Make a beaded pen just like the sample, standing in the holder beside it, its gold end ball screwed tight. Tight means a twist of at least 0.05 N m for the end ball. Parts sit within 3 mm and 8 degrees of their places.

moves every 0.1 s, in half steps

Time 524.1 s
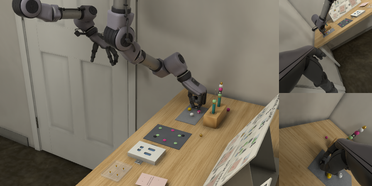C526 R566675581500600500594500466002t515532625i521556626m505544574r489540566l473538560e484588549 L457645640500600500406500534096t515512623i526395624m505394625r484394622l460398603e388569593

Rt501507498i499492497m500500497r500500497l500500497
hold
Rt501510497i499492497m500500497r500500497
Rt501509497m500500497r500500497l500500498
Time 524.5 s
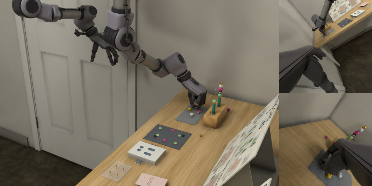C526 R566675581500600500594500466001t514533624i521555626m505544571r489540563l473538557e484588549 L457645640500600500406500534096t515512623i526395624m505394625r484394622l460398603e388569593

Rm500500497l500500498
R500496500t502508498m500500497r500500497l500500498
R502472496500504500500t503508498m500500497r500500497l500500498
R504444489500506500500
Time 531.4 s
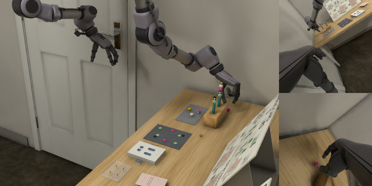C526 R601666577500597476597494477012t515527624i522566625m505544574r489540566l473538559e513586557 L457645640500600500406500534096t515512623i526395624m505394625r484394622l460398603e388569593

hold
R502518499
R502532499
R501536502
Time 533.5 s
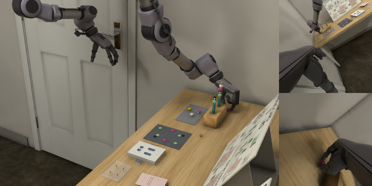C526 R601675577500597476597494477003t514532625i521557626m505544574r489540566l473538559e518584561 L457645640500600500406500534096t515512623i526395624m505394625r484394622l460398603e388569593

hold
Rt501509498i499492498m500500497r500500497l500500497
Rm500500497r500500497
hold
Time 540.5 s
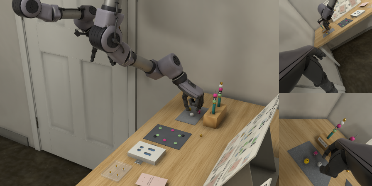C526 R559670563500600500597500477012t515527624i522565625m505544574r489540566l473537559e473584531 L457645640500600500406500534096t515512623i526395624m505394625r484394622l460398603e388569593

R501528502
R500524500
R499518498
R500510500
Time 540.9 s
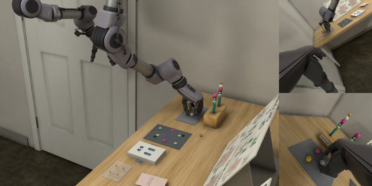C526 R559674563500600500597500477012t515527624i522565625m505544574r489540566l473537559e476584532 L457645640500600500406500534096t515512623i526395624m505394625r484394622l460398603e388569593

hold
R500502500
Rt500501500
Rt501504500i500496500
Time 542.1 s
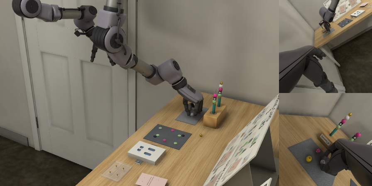C526 R559675563500600500597500477004t515532624i522560625m505544574r489540566l473537559e476585532 L457645640500600500406500534096t515512623i526395624m505394625r484394622l460398603e388569593

hold
Rt500506499i499494498m500500497r500500497l500500497
Rm500500497r500500497
Rm500500497l500500498
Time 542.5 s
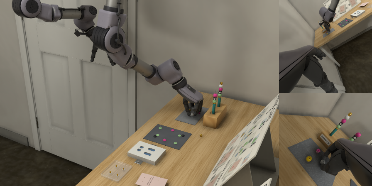C526 R559675563500600500597500477002t514534624i521558625m505544569r489540561l473537556e476585532 L457645640500600500406500534096t515512623i526395624m505394625r484394622l460398603e388569593

Rt502507498i500494498m500500497r500500497l500500498
R502496499m500500497r500501497l500500498
R503476498
R506452495i499493498m500500497l500501499
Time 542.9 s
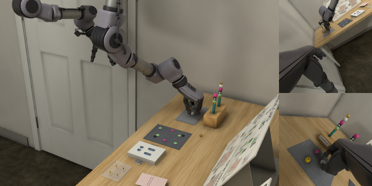C526 R559671563500600500597500477002t515534624i521558625m505544566r488541558l473537554e475584531 L457645640500600500406500534096t515512623i526395624m505394625r484394622l460398603e388569593

R508426494
R511410492
R518402487r500501499l500501499
R527402480
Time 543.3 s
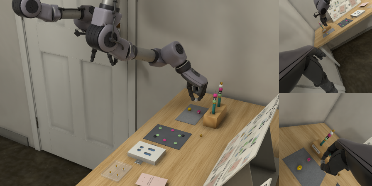C526 R562656561500600500597500477002t515534624i521558625m505544564r488542558l473538553e471582526 L457645640500600500406500534096t515512623i526395624m505394625r484394622l460398603e388569593

R537408470
R545418464
R552426459
R553436458
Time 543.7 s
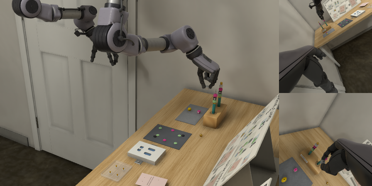C526 R572637553500600500597500477002t515534624i521558625m505544564r488542557l473539552e479579514 L457645640500600499406500534096t515512623i526395624m505394625r484394622l460398603e388569593

R548460464
R537484473
R519498486
hold
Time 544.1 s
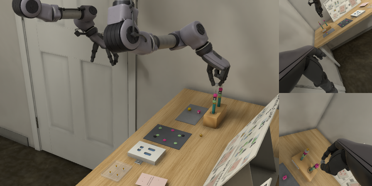C526 R578633548500600500597500477002t515534624i521558625m505544564r488542557l473539552e489576504 L457645640500600500406500534096t515512623i526395624m505394625r484394622l460398603e388569593

R500502500
hold
hold
hold
R500508500502500499500
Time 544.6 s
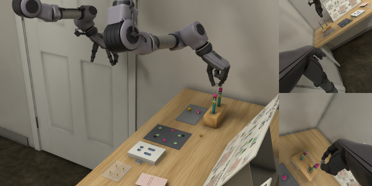C526 R578633548500600500597500477002t515534624i521558625m505544564r488542557l473539552e489576504 L457645640500600500406500534096t515512623i526395624m505394625r484394622l460398603e388569593

R501516502
R500518500500500497500
R501514502
R500512500
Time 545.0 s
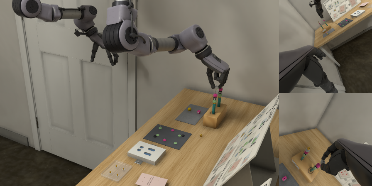C526 R578637548501600501597499477002t515534624i521558625m505544564r488542557l473539552e488576505 L457645640500600500406500534096t515512623i526395624m505394625r484394622l460398603e388569593

R500510500
hold
hold
hold
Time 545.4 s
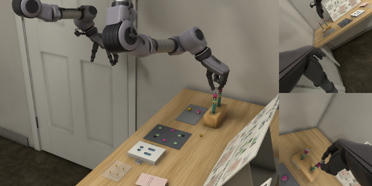C526 R578638548501600501597499477002t515534624i521558625m505544564r488542557l473539552e488577506 L457645640500600500406500534096t515512623i526395624m505394625r484394622l460398603e388569593

R500506500
R497514500
R497516500502500499500
R497516500
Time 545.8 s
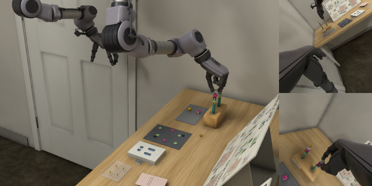C526 R578640548502600501597498477002t515534624i521558625m505544564r488542557l473539552e487577507 L457645640500600500406500534096t515512623i526395624m505394625r484394622l460398603e388569593

hold
hold
hold
hold
Rt502505499i500496499m500500501l500501499
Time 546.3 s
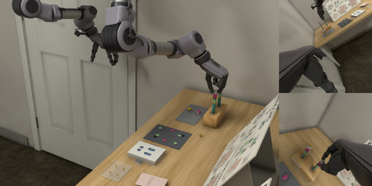C526 R578641548502600501597498477002t515534624i521558626m505544564r488542557l473539552e487577507 L457645640500600500406500534096t515512623i526395624m505394625r484394622l460398603e388569593

Rt501494502i501509502m500497511l500501500
Rt501477503i502524503m500508539r500499503l500500501
Rt499463501i503535501m500534556r500499505l500499504
Rt500463498i503536498m500558547r500499505l500499505
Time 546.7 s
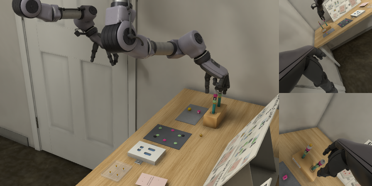C526 R578641548502600501597498477035t515514627i523580629m505549602r488541560l473539553e487577507 L457645640500600500406500534096t515512623i526395624m505394625r484394622l460398603e388569593

Ri502524496r500499506l500499505
Rt500486497i501514497l500499504
Rm500515499r500499503
Rt500497499m500509500
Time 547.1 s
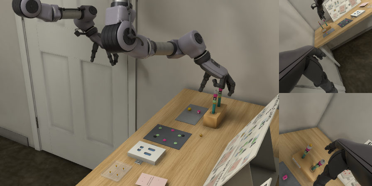C526 R578641548502600501597498477096t515488623i526605625m505602625r489540566l473538559e487577507 L457645640500600500406500534096t515512623i526395624m505394625r484394622l460398603e388569593

R500498497500498500500t500502501i500499501m500497500
R490482483500492500500t500506501i500496500m500489500
R479468465500484500500t500509501i499493501m500488500
R476474461500468500500t500511501i499491500m500490500
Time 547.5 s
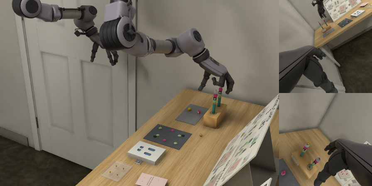C526 R576638545502600501598498482090t515492624i525600625m505594625r489540566l473538559e486573500 L457645640500600500406500534096t515512623i526395624m505394625r484394622l460398603e388569593

R481492467500454500500t500511500i499490500m500491500
R481510471500446500500i499490500m500490500
R480520470500444500500t500503499i499490500m500489500
R479526468500444500500t500501498i499489500m500489500
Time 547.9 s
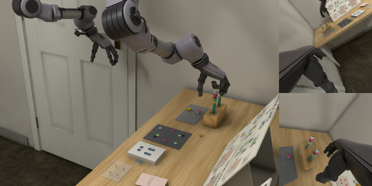C526 R571639538502600501597498523064t515504625i524586625m505581625r489540566l473538559e490559483 L457645640500600499406500534096t515512623i526395624m505394625r484394622l460398603e388569593

R481528467500444500500t500505500i499489500m500489500
R481530467500442500500t500509500i499489500m500489500
R482532469500442500500t500511500i499489500m500489500
R485530474500446500500t500511500i499489500m500495500
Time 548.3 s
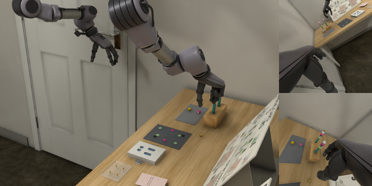C526 R567646531501600501580498559041t515513625i523572625m505567625r489540566l473538559e495550477 L457645640500600500406500534096t515512623i526395624m505394625r484394622l460398603e388569593

R489528478500450500500t500511500m500495500
R493524483500452500500t500511500i500495500
R493520488498454501500t500511500i500496500
R494516492498456501500t500502499m500498499
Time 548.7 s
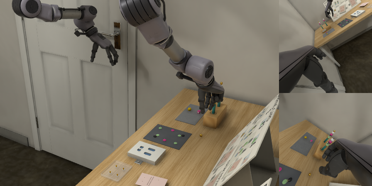C526 R565650528501600502557498582023t515526625i522565626m505564625r489540566l473538559e503546475 L457645640500600500406500534096t515512623i526395624m505394625r484394622l460398603e388569593

R495516494498456501500t500501500m500499500
R495518494498454501500t500502500
R495518494498452501500t500502500i500499500
R494518495498448501500t500507499i500497499m500497499r500500498l500500499
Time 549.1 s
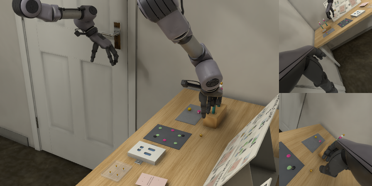C526 R564654527501600501528499596020t515527624i522563625m505563625r489540566l473538559e515543475 L457645640500600500406500534096t515512623i526395624m505394625r484394622l460398603e388569593

R496520495500442503500t500503500i500500499m500501500r500500501l500499500
R495522496500440503500i500501500m500501500r500500501
R495522496500442503500r500500501l500500501
R494524495498442501500
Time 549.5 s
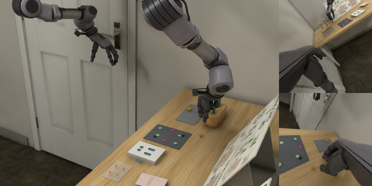C526 R563658526501600501492499600018t515530624i522564625m505563625r489540566l473537559e518550480 L457645640500600500406500534096t515512623i526395624m505394625r484394622l460398603e388569593

R496524495498442501500
R496524495498442501500
R496524495498444501500
R496524495498442501500
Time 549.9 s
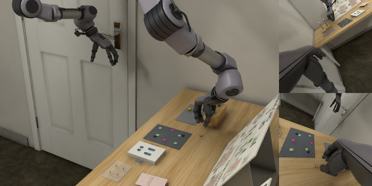C526 R562663524500600501449499586018t515530624i522564625m505563625r489540566l473538560e520560489 L457645640500600500406500534096t515512623i526395624m505394625r484394622l460398603e388569593

R498522497498448501500
R498518497498460501500
R498512497497474500500
R499504498497488500500
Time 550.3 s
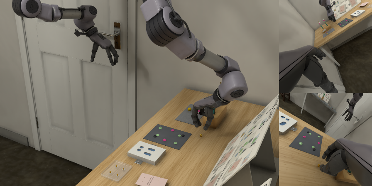C526 R562666524500600501429500570018t515530624i522564625m505563625r489540566l473538560e522566498 L457645640500600500406500534096t515512623i526395624m505394625r484394622l460398603e388569593

hold
hold
hold
hold
R500516500
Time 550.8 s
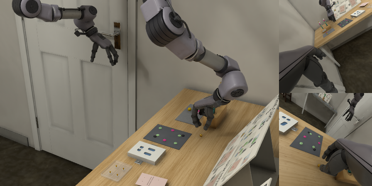C526 R562666524500600500429500570018t515530624i522564625m505563625r489540566l473538560e522567498 L457645640500600500406500534096t515512623i526395624m505394625r484394622l460398603e388569593

R500532500
R498536501
R500528500
R502522499
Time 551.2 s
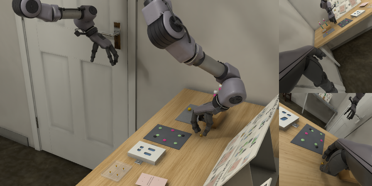C526 R562673524500600500429500570018t515530624i522564625m505563625r489540566l473538560e523571505 L457645640500600500406500534096t515512623i526395624m505394625r484394622l460398603e388569593

R500520500
hold
hold
hold
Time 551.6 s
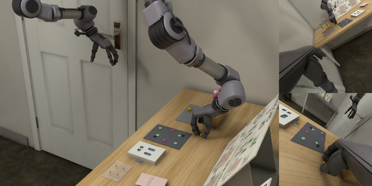C526 R562675524500600500429500570018t515530624i522564625m505563625r489540566l473538560e524572507 L457645640500600500406500534096t515512623i526395624m505394625r484394622l460398603e388569593

Rt500502500i500498500m500498500
Rt500506500i500495500m500495500
hold
Rt500505500i500495500m500495500
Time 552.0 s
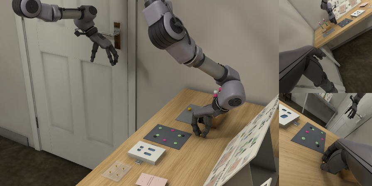C526 R562675524500600500429500570009t515535625i522559625m505559625r489540566l473538560e524572507 L457645640500600500406500534096t515512623i526395624m505394625r484394622l460398603e388569593

Rt500505500i500495500m500495500
Rt500505500i500495500m500495500
Rt500505500i499494500m500495500
Rt500502499i500498499m500499499
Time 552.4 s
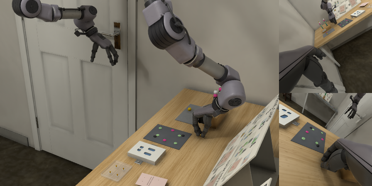C526 R562675524500600500429500570002t515538625i521555626m505555626r489540566l473538560e524572507 L457645640500600500406500534096t515512623i526395624m505394625r484394622l460398603e388569593

Rt500506497i500498498m500497498r500500498l500500498
R500502500t501507497r500500497
Rt501508498i500497500m500496499r500500497l500500497
R500502500t500506499i500497500r500500497
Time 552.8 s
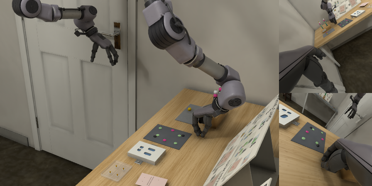C526 R562675524500600500429500570001t515539624i521555626m505555626r489540563l473538557e524572507 L457645640500600500406500534096t515512623i526395624m505394625r484394622l460398603e388569593

R500504500i500496499r500500497l500500498
Rt500506498m500496498l500500498
hold
Rr500501498l500501498
hold
R500500500500498500500
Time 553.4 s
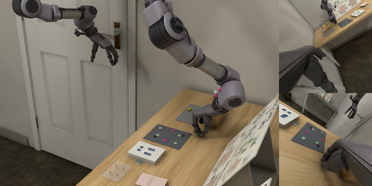C526 R562675524500600500429500570000t515539624i521554625m505555625r488541559l473538554e524572508 L457645640500600500406500534096t515512623i526395624m505394625r484394622l460398603e388569593

R502476503500494500500
R506448508500488500500
R508416511500480500500
R511400514500476500500
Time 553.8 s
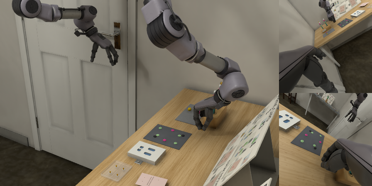C526 R563666525500600500423500564000t515539624i521554625m505555625r488541559l473539554e522568500 L457645640500600500406500534096t515512623i526395624m505394625r484394622l460398603e388569593

R515394524500474500500
R521398535501472502500
R528406549501472502500
R537416560500474503500
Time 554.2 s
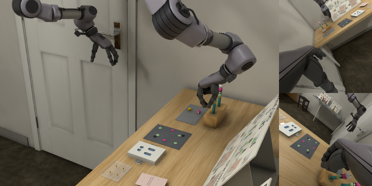C526 R567645532501600500412501548000t515539624i521554625m505555625r488541559l473539554e527559492 L457645640500600500406500534096t515512623i526395624m505394625r484394622l460398603e388569593

R543424568500474503500
R545434571501474502500
R538458561500478500500
R528482549500486500500
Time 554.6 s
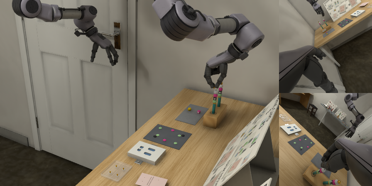C526 R576632545500600500405500532000t515539624i521554625m505555625r488541559l473539554e533564502 L457645640500600500406500534096t515512623i526395624m505394625r484394622l460398603e388569593

R515498526
R507500510500498500500
hold
hold
